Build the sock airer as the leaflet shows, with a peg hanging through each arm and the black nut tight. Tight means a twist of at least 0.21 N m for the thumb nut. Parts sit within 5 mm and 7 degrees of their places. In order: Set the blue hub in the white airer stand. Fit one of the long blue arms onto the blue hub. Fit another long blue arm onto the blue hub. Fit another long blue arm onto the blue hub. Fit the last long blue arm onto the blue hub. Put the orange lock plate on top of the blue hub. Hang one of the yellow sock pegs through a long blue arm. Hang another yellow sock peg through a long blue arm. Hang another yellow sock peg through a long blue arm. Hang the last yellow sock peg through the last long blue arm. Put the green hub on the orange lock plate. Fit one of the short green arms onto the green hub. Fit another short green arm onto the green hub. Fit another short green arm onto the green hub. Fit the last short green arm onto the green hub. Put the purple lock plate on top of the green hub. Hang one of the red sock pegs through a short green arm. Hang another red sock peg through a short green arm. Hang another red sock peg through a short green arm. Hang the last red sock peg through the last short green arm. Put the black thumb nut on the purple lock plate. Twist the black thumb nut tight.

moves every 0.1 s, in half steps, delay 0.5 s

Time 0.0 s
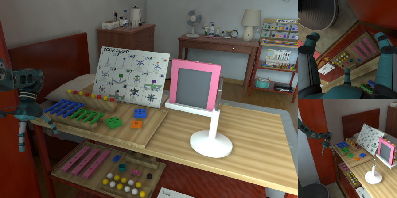C525 R386637445500600500506500600148t500416653i573542653m427542653e387553402

hold
R487494513499500493500
R469488532498500481500
R476496531501500482500
R507514509503502490500
R540530486506508498500
R560536476511514501500
R572536469514520502500
R581530464516524500500
R582524456516528500500
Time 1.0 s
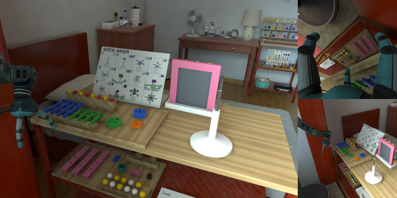C525 R383636450510599500506499600148t500416653i573542653m427542653e383549408

R576518445511530501500
R570516437507530502500
R565516434502532503500
R559514436499532506500
R551510442498528507500
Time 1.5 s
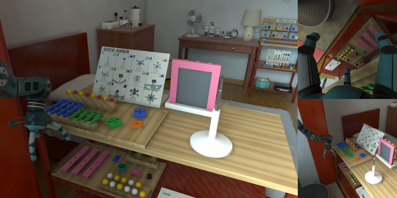C525 R401645442511599509523489597148t500416653i573542653m427542653e390555398

R543508451497522505500
R536506459498516504500
R524504469498508501500
R515502480
R508500491
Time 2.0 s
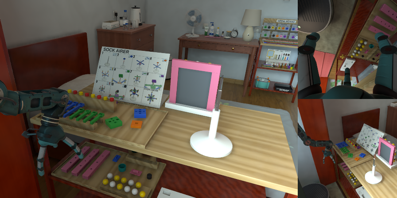C525 R417648427510599511548486587148t500416653i573542653m427542653e397561381

hold
R500500500498502501500
hold
R500500500500500500500
hold
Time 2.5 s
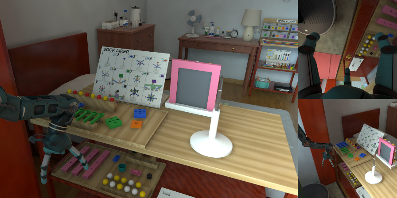C525 R426650417507599508558489580148t500416653i573542653m427542653e399562377

R500500500
hold
hold
R500496500
R500482500e500482500
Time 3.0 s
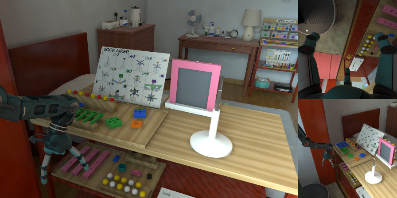C525 R426650417507599508559490580148t500416653i573542653m427542653e399562377

R500472500e501468502
R501472502e502468503
R500486500e501484502
hold
hold
hold
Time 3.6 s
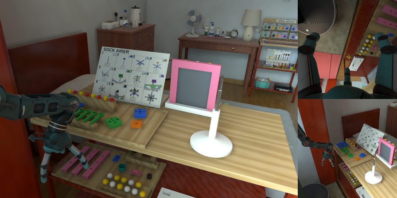C525 R426647417507599508559490580148t500416653i573542653m427542653e399561376

B500500494
B500500480
B500500463
R502500499 B500500448
B500500438
B500500432
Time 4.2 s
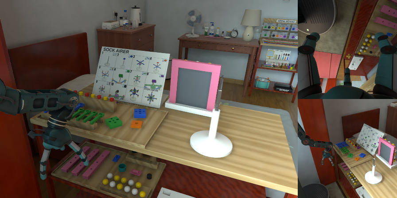C525 R426645417507599508559490580148t500416653i573542653m427542653e399557377

R501500499 B500500430
B500500432
B500500438
B500500448
B500500461
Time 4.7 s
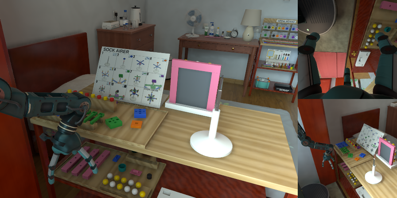C525 R439645409508599506572490569148t500416653i573542653m427542653e405557374

R499498502 B500500477
B502500490
B508500491
R499502502 B517500479
B528499463
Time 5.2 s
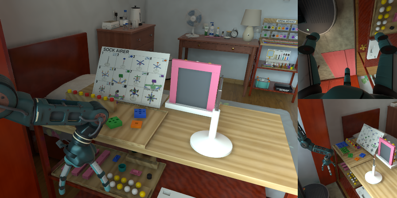C525 R453645395509599505585490552148t500416653i573542653m427542653e413557369

R505502504 B537498450
B545498441
R504502501 B551497434
B556496428
B557496425
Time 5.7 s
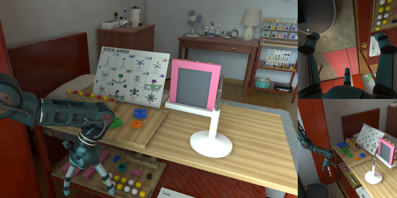C525 R458644393510599504588489546148t500416653i573542653m427542653e417557370

B557496427
B556496428
B552497433
B546497441
B538498450
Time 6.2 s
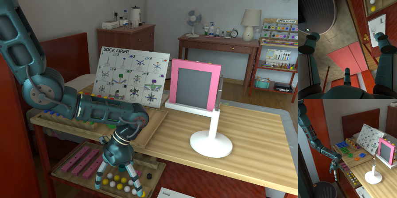C525 R483645396511599501596489525148t500416653i573542653m427542653e437557382

B530498461
B520499474
B510499488
R496498500
hold
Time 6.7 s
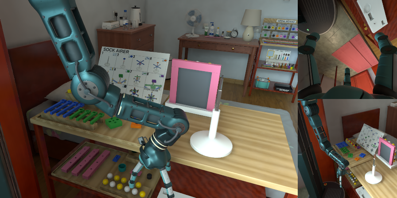C525 R514645392510599498599490498148t500416653i573542653m427542653e463557391

hold
hold
hold
hold
hold
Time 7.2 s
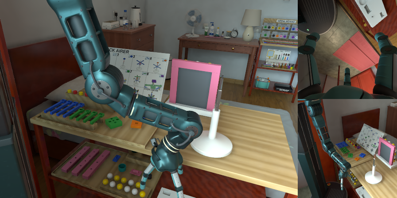C525 R520645390510599498599490491148t500416653i573542653m427542653e472557392

hold
hold
E511499
E535496
E568493
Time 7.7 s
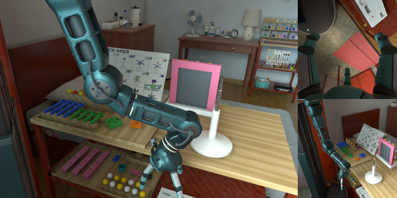C525 R520645390510599498599490491148t500416653i573542653m427542653e472557392

E601490
E625487
E637486
E633486
E615488
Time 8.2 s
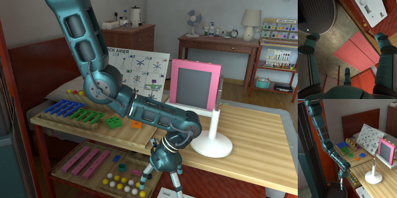C525 R520645390510599498599490491148t500416653i573542653m427542653e472557392

E585491
E550495
hold
hold
hold
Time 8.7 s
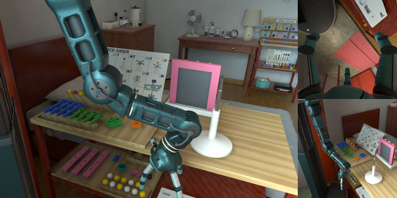C525 R520645390510599498599490491148t500416653i573542653m427542653e472557392

hold
hold
hold
Rt500506500i496498500m504498500
Ri485491504m515491504
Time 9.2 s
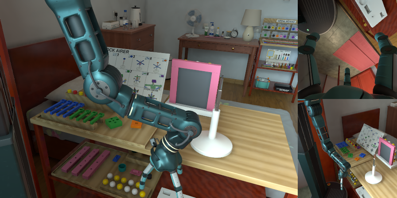C525 R520645390510599498599490491148t500416653i573542653m427542653e472557392

Rt500504500i478487506m522487506
Ri478487504m522487504
Ri478487502m522487502
Ri478487500m522487500
Ri479488498m521488498
Ri480489497m520489497
Ri482490496m518490496
Rt500498500i484491496m516491496
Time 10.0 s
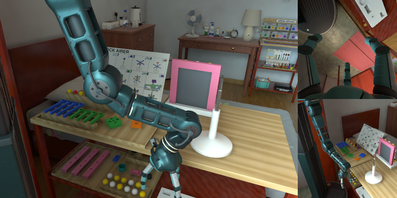C525 R520645390510599498599490491111t500422653i549528658m451528658e472557392

Rt500497500
hold
R498498504
R494494527501496499500
R487490552500488497500
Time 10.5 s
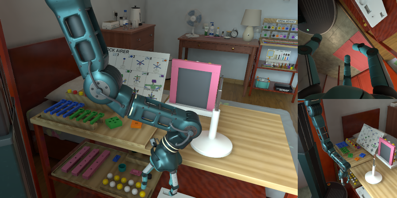C525 R520645390510599498599490491065t500421653i519511655m481511655e472557392

R480482577502468493500
R475476592506448489500
R473472599508430485500
R473470599508420482500
R472466595508416482500
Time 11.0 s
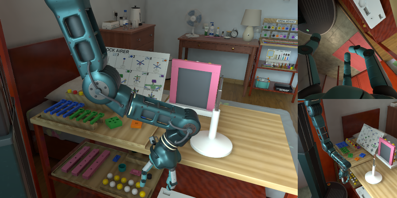C525 R520644392511599498599489492055t500418653i511506653m489506653e471557393

R472464592508414482500
R473462590507414481500
R475460589505416482500
R473458588503416482500
R472460586501416480500
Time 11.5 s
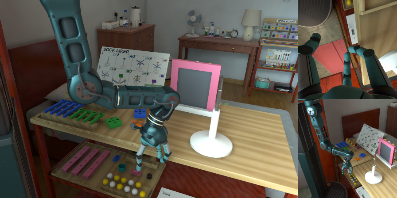C525 R514638416520597510589478541055t500418653i511506653m489506653e458560396

R471460585500414479500
R471462585500414479500
R471466585499416477500
R471472585500418476500
R471478585500418473500
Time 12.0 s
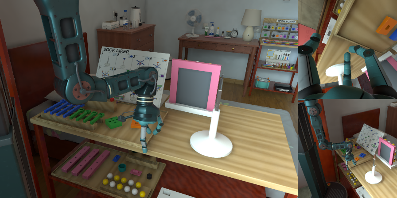C525 R506626443519593532521464591055t500418653i511506653m489506653e451560395

R471482585499416472500
R471488585499418472500
R471494585500420470500
R469500586502424472500
R471504585502434475500
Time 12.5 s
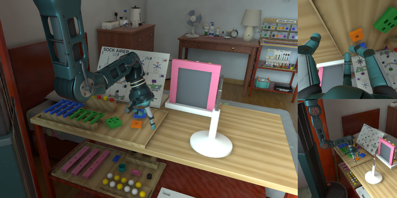C525 R497617467508590542443470577055t500418653i511506653m489506653e451560397

R476506575503454482500
R479508561504472489500
R485508540503486495500
R493504522
R498500510
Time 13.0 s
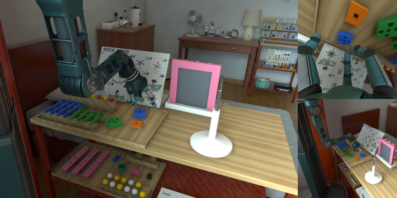C525 R489615490500590544402492516055t500418653i511506653m489506653e452559403

R500500503500500500500
hold
hold
R500500500
hold
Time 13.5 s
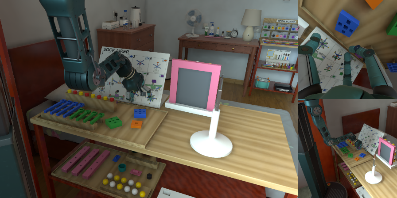C525 R485616502499589545400500497055t500418653i511506653m489506653e453558411

hold
R499518493t500517500i510506500m490506500
R498538486500498500500t500522500
R497546481t500521499
R497540484t500516499i503502500m497502500
R498530489t500513500
R499516493t500512500
R500508497t500512500
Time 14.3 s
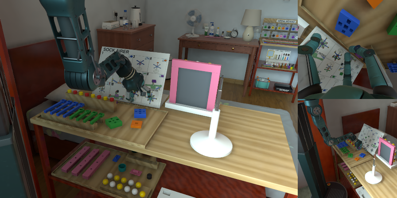C525 R485617502499589545400500497054t500423653i513507653m487507653e453558412

Rt500512500
Rt500512500
Rt500512500
Rt500512500
Rt500507498i490494496m510494496
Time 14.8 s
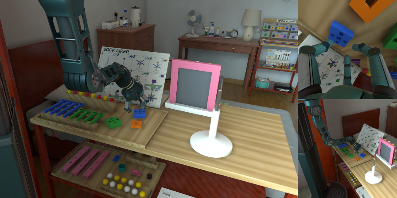C525 R484627498498589545400500496047t500452653i520512653m480512653e453558410

Rt500501500i501500500m499500500
Rt500503499i498499499m502499499
Rt500487501i495497502m505497502
Rt500472502i493496501m507496501
Rt500469503
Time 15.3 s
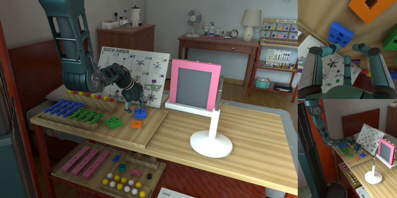C525 R484627498498589545400500496034t500472653i520512653m480512653e453558410

Rt500472500
Rt500480499
Rt500484499
Rt500488499
Rt500490499
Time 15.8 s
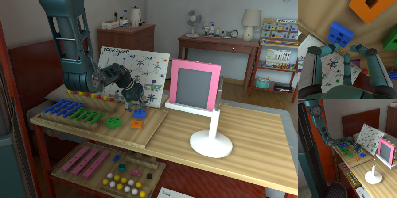C525 R484627498498589545400500496030t500461653i513508653m487508653e453558410

Rt500493499
hold
hold
R501516499499500499500t500497499
R501530499
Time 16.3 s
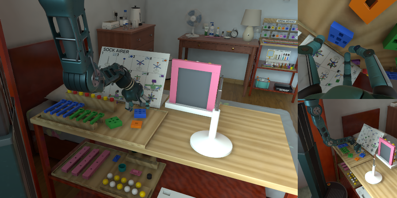C525 R484627498498589545400500496048t500428654i511506652m489506652e453558410

R503534500
R503528500t500499500
R503518500
R504508499
R503502500
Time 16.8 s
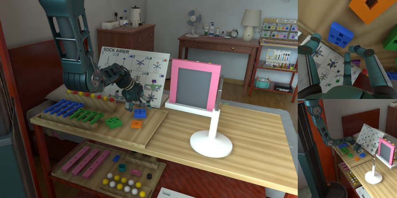C525 R484628498499589545400501496054t500419652i511506652m489506652e453558410

hold
hold
hold
Rt500513503i498499500m502499500
Rt500518504
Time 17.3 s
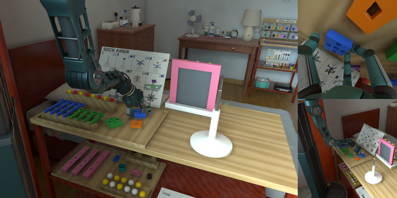C525 R485635498499589545400501496056t500416652i511506652m489506652e454558412

Rt500516503
Rt500513501
Rt500511500
Rt500512500i499499500m501499500
Rt500515499i497499499m502499499
Rt500518500i496498499m503498499
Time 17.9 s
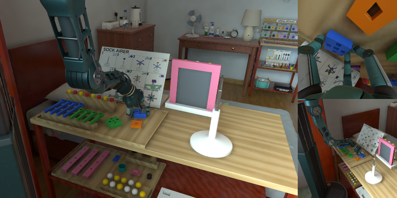C525 R485635498499589545400501496044t500430655i509505653m491505653e454558413

Rt500521500i495497498m505497498
Rt500524499i494496497m506497497
hold
hold
R501482499
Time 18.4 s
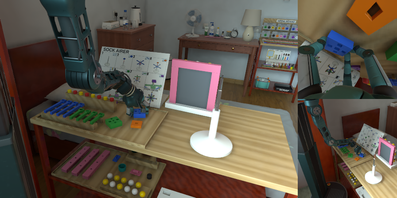C525 R485635498499589545400501496042t500436655i510506653m490506653e454558413

R506460498499502501500
R527436492499506501500m502499499
R549420480497512500500m502499498
R564416476499520499500m504498497
R567418473497524500500m505497497
R567420473497528500500m507496497
R570420473497530500500m508495496
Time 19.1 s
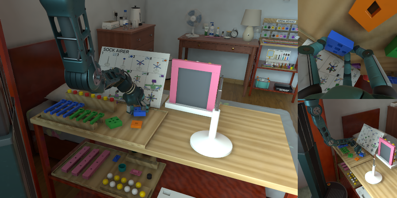C525 R486631498499590544400500497041t500437654i510506654m490506653e453558411

R568422472497530500500
R568420472499528499500
R568420469499528499500
R567422467499528499500
R566422466500528500500
